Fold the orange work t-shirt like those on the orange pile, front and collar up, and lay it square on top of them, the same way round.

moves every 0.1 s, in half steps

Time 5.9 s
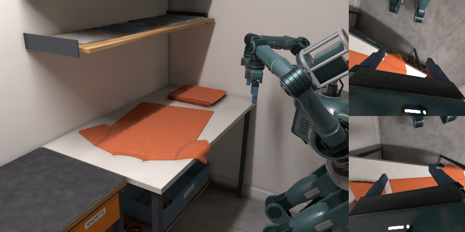C522 R597623684499600499482499402110e668582707 L584616596501600499482499402110e599575524

hold
B503500498
B512499492
B524498484
B536497476
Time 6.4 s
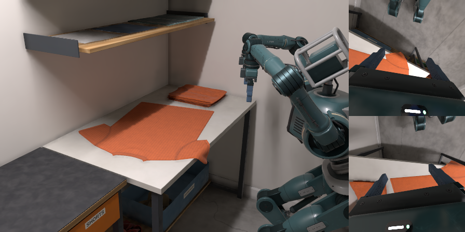C522 R594623688499600500479499402110e666582708 L578616601500600499478499402110e593575527

B545496470
B553495464
B559494460
B562493458
B563493457
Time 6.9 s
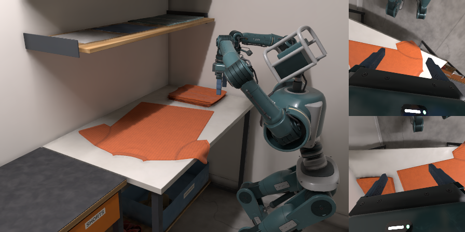C522 R579623709499600500465499406110e654582718 L550616624500600499464499407110e557575548

B562493457
B559493460
B554494464
B547495468
B537497474
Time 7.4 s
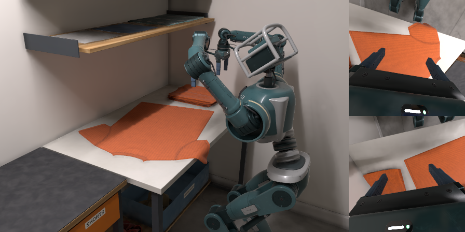C522 R569623729499600500453499412110e643582729 L529616649500600499452499412110e522575576

B526498482
B515499490
hold
hold
hold
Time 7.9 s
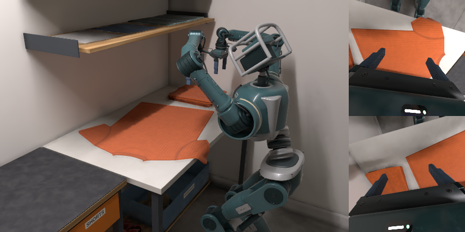C522 R567623734499600500450499414110e641582732 L524616656500600499449499414110e514575583

hold
hold
hold
R496508514501500503500 L486502493504500506500
R492516527503500504500 L469506486507500512500
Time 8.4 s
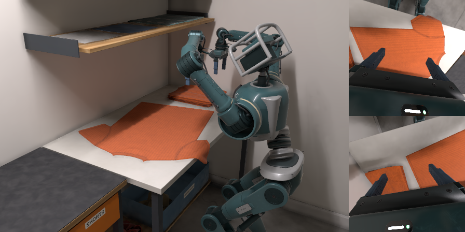C522 R567624735498600500450499414110e641582732 L523616655498600500449499414110e514575582

R489522537503500504500 L458506480510500516500
R486524544504500506500 L452506475511500519500
R483528550506500507500 L446508474512500521500
R484530552506500507500 L440510472514500522500e496510443
R483532556505500509500 L437510470515500525500
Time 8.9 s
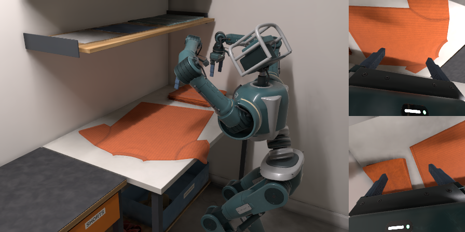C522 R562632749492600504450500414110e640586736 L507619648478597513449500414110e512578569

R482532558505500509500 L438508468515500525500
R483532556506500507500 L438508468515500525500
R483530554506500507500 L438506471515500525500
R485528550506500507500 L445506472512500521500
R487526547506502507500 L450504474510500520500
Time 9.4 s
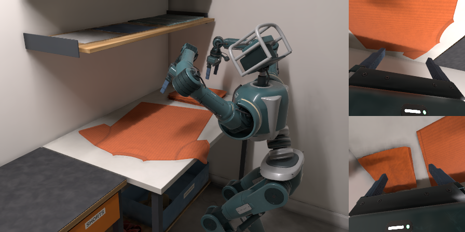C522 R557640764485599509450500414110e638591740 L491621640458587525449500414110e510585553

R488522539506502507500 L457504480509498518500e503518461
R490516531 L466504482509498513500
R494510517501500503500 L483502490506500507500
R497502505
L499500502
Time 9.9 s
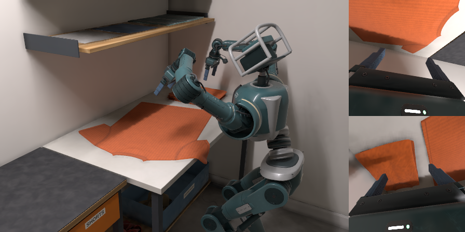C522 R555643770482598510449500414110e637593742 L486622637451582529449500414110e510589546

hold
R499500497500500500460 L500500500500498500460
R499502493500504500460 L505504498501494498460
R497506488498510499460 L512506497503488495460
R497508483498514499460 L516510494502484492460
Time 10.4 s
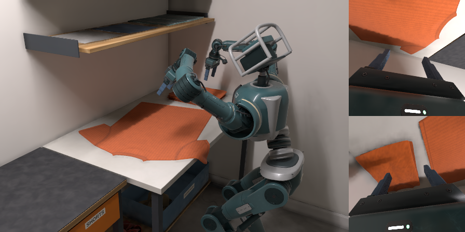C522 R555644768483598510445499417082e636593741 L487623636451583527455502411082e510588547

R498508481498514499460 L516512494502482492460
R498508481498516499464 L518514495502480490464
R498510481496518498500 L520516494505480489500
R496512480496518498500 L520518494505478489500
R497514479496520498500 L521520492503476488500
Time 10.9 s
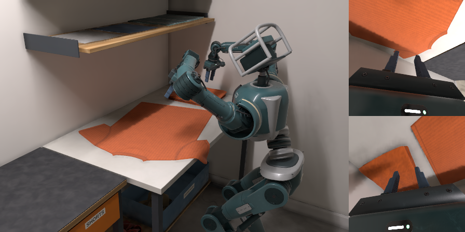C522 R554647762486598511432498427042e635591740 L492627635454587520474509404042e511586548

R498516477496522500500 L523522493503474488500e506488510
R499518475496522500500 L526524492503472488500e506488507
R497518474496522498500 L526528492504472486500e503492508
R496520476495524497500 L526532492505472485500
R498522477495526497500 L527532490505470485500
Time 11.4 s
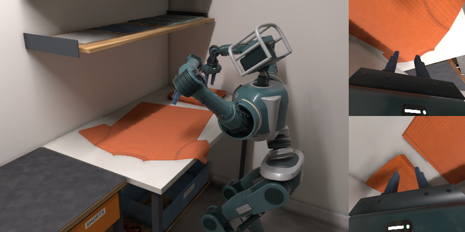C522 R553652756490599509417496444042e633588739 L499634632461591512502514401042e512584551

R498522477496526498500 L528534491505470485500
R499524475496526500500 L528538491505470485500
R499524475496526500500 L527540490505468485500
R498526477495526497500 L528540491505468485500
R498528477495526497500 L528542491505468485500e498498504
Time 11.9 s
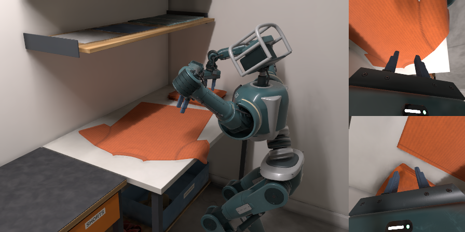C522 R553659749493600507406496467042e630586738 L507645630471596507534517407042e510585552

R497528479496526498500 L529544489505468485500
R499526479496526498500 L528542491507468486500
R499528479494526499500 L527544490505468485500
R498528481494526499500e490508506 L527544490505468485500
R500528482496524498500e492516512 L528544493505470485500
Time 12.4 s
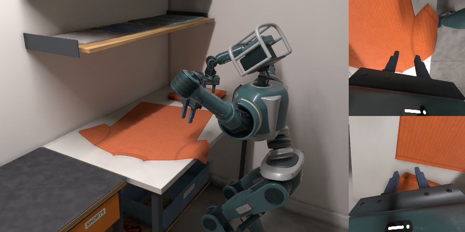C522 R552666744496600503400496492042e625586738 L515657627483598504562514423042e509586553

R500528482496524498500e491512509 L526542492505470485500
R498526486496524498500 L524542491504472486500
R500526487498522499500 L521540492503472488500
R501526487498522499500e490510506 L521542492500474491500e495502511
R501526487498520499500e493520514 L519542491499474493500e495498515
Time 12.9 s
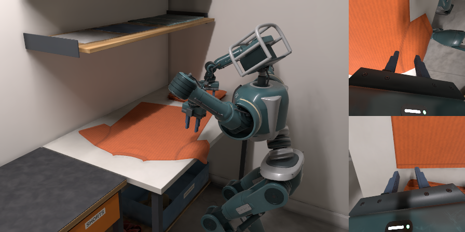C522 R552673740498600502401498512042e622588740 L521668625492600504580508441042e506588555

R501526489498518499500e490514511 L518540491499476493500
R500526491498518499500e487506505 L516540490499478493500
R502524492499518497500e489508504 L513540491498478495500
R502522492499516497500e493512506 L512536493498480495500e483520512
R501520494498512499500e494514508 L512532493498482495500e477532507
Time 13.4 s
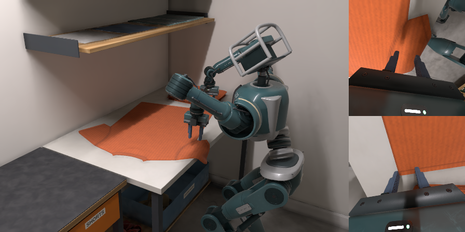C522 R553681737500600500404500530042e619591742 L526679622498600501592502461042e503591559

R500518496500510500500e498512508 L511528492498486495500
R502512496500508500500 L506518496499492497500
hold
hold
hold
R499504502 L500506500
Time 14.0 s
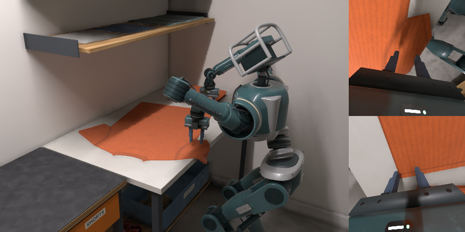C522 R553683737500600500406500534042e619593743 L527683622500600500594500466042e501594560

R499512502 L500512500
R499518502 L500518500
R499522502 L500520500e487520505
R499522502 L501522498e483528503
R499520502 L500522500e485524504
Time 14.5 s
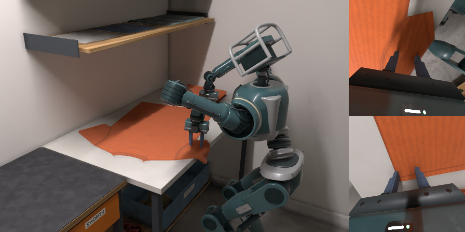C522 R552688737500600500406500534042e617594744 L527688621500600500594500466042e498598561

R499518502 L500518500
R500516500 L500514500
R502510501
R502510501
hold
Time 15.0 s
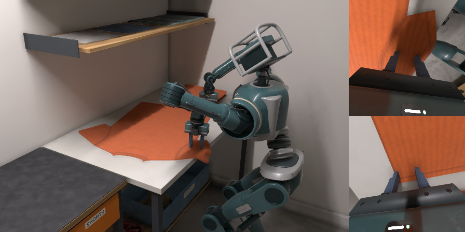C522 R552689737499600500406499534041e616595744 L527690621500600500594500466042e497600562

hold
hold
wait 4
R502508501 L499504502
R502506501 L499506502
hold
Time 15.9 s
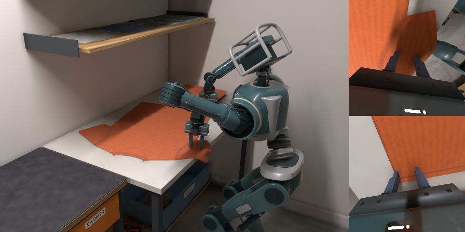C522 R552689737499600500406499534042e616595744 L527691621500600500594500466042e497600562

hold
hold
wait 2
R502506501499500497490 L500504500500500500490
R502506501499500497490 L500504500500500500490
R503506499501500498490 L500504500500500500490
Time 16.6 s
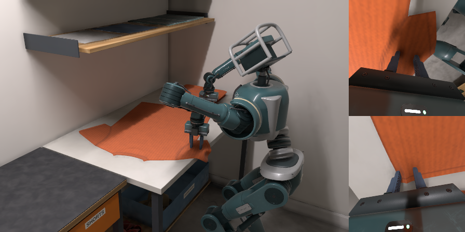C522 R552689738500600500406499534032e616595744 L527691621500600500594500466032e497600562

R503506499500500500490 L499504502500500500490
R503506499498500499490 L500504500500500500490
R503506499499500497490 L500504500500500500490
R503506499499500497490 L500504500500500500490
R503506499499500497494 L500504500500500500493
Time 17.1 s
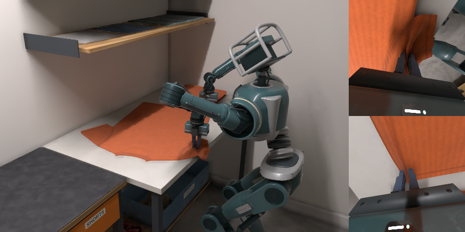C522 R552689737499600500406499534011e616595744 L527691622500600500594500466012e497600562

R503506499498500499494 L500504500500500500494
hold
hold
R502506501501500498500
R502506501501500498490
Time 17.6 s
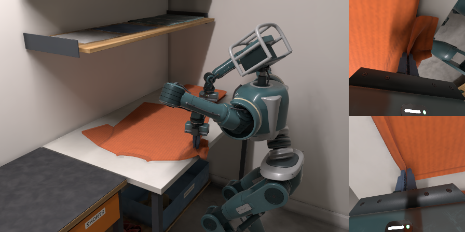C522 R552689737499600500406499534004e616595744 L527691622500600500594500466004e497600562

hold
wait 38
R504498497 L501496498498500499500
R508492497499500497500 L504490497497500496500
R514488493497502496500 L507486494498502495500
R519488489496504494500 L509486491496502494500
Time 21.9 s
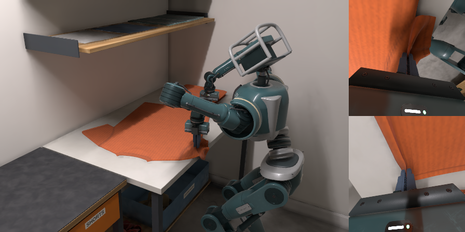C522 R554688737501600499406501534003e617594744 L528689621502600499594498466004e497600561

R525490485496504494500 L512488488494504490500
R530490483495504491500 L515490487493504488500
R536494479494504490500 L518494484493504488500
R540498477494504489500 L521498483492504485500
R545500475494506489500 L525500481491506482500
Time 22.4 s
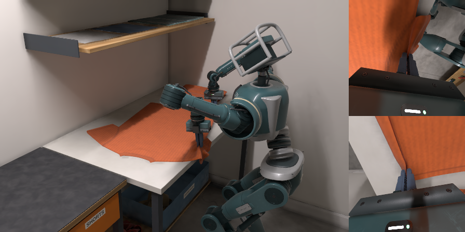C522 R563686732509599495408510537003e622593743 L532686617513599492592485463004e497601559

R548500474494506489500 L524502478491506482500
R551500471493506486500 L524502478490506480500
R551500471493506486500 L525500479490506480500
R551500471493506486500 L526500477490506480500e497508501
R552500469493506486500 L528500478490506480500e496510500
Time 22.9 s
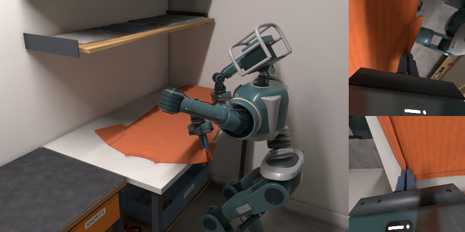C522 R576686724520597488412523542003e628593743 L539686611531594482585465460004e496605557

R549500470493506486500 L525500479491506481500e496516500
R547500471493506486500 L525502481491506481500
R546500473495506487500 L525502481491506481500
R542500476495506487500 L521500483492504483500
R537498478494504489500 L518500484493504486500
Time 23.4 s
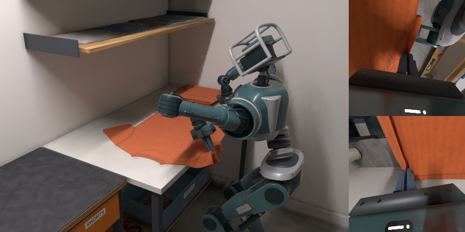C522 R589686716531593482418536545003e633594743 L546686606546585473575447459004e494609557

R532500480495504491500 L518500486495504487500
R526500483497504492500 L514500489494502489500
R521500488499502493500 L511500492495502491500
R515500492 L507502494498502495500
R509500495499500497500 L504502495499502497500
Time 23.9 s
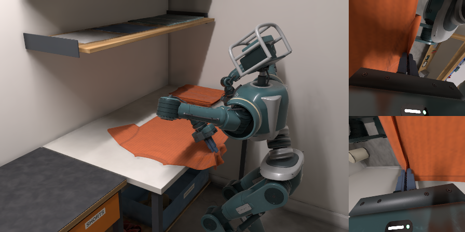C522 R596686712536591479421542546003e635594743 L550687603553579469568439460004e493612557

hold
hold
R500500500
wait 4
R500498500 L500498500
R500494500 L500486500
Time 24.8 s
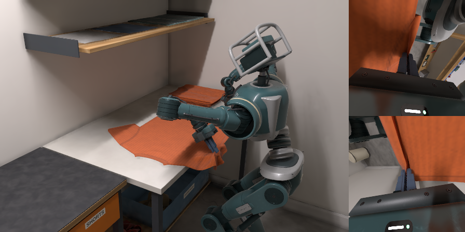C522 R596686712537591479422542546003e636594743 L550686603553579469568439460004e493612557

R500488500 L500474500501500503500
R499482502501502503500 L497466501503500504500
R497480501 L494464504503500504500e512474484
R495480502502500501500 L488460507502500505500
R491480505502500501500 L484458510504500506500
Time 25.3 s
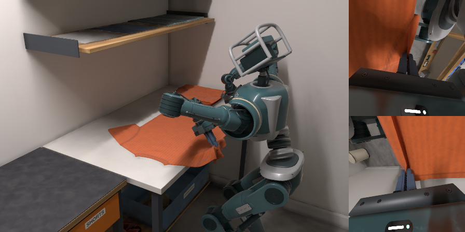C522 R596682712535591479421541547003e639593741 L549679604550581470570442459004e496607554

R489478508501500503500 L479458512504500506500
R487478509501500503500 L473458516504500506500
R484480510501500503500 L466458521504500506500
R481480513503500504500 L458460524504500506500
R476484513 L451468528504500506500
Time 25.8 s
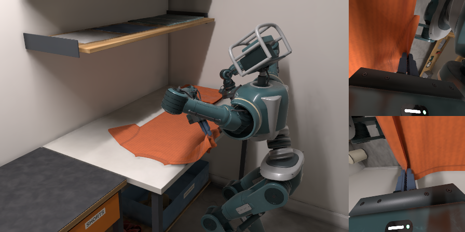C522 R592675715532593481420537547003e640591740 L540666609544586474574449456004e499602552

R473486514503500504500 L448474531506500507500e504484511
R473490516 L444480534505500509500
R474494519503500504500 L441488536505500509500
R471500519503500504500 L440498538505500509500
R470504517503500504500 L441506536505500509500
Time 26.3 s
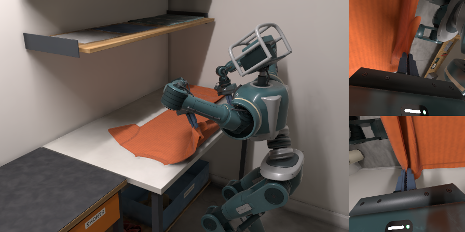C522 R584673719529594483419534548003e635589740 L524662618538590478577456454004e498600556

R473508516503500504500 L442514535505500509500e493500525
R474512517502500505500 L445522532505500509500e493502525
R477516516 L451528530505500509500e492506523
R481518513501500503500 L457534526506500507500e492510523
R482518509503500504500 L463540522506500507500
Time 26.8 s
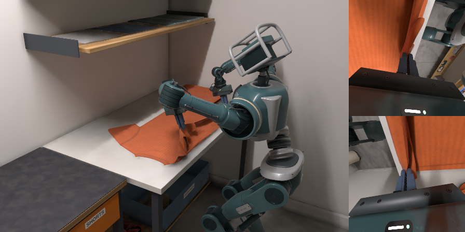C522 R577676723526595484418531548003e629590741 L509668627531593482580464453004e496602563

R485520508503500504500 L469540519505500509500
R488520507503500504500 L475540515503500508500
R491520505 L481540511504500506500
R494520504501500503500 L485538508504500506500
R496518503 L489536506504500506500
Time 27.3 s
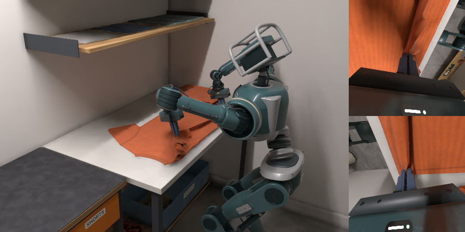C522 R574682725524596486417527549003e625591742 L503679631525596485582471451004e494606567

R499516502501500503500 L494532504505500504500
R500514500 L497528501503500504500
R500508500 L500516500
L502506501
hold
